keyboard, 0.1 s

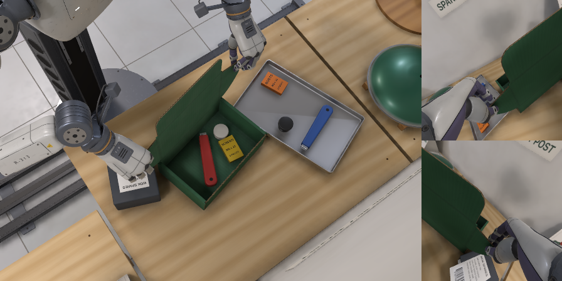R -111 1031 330, 10 98 14, 86 -1 -51, 0, tips 15 39 124, 21 54 126, 4 51 125, -13 48 122, -28 50 110. L 118 1032 590, -13 98 -12, -63 1 78, 0, tips 15 -39 124, 21 -52 126, 4 -51 125, -12 -47 122, -28 -49 110. Base. Camera 1238, 5 94 35, 100 -5 0

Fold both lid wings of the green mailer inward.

R> d1 thumb 0 1 -1 index 0 -1 0 middle 0 -1 0 L> thumb 0 -1 -1 middle 0 1 -1
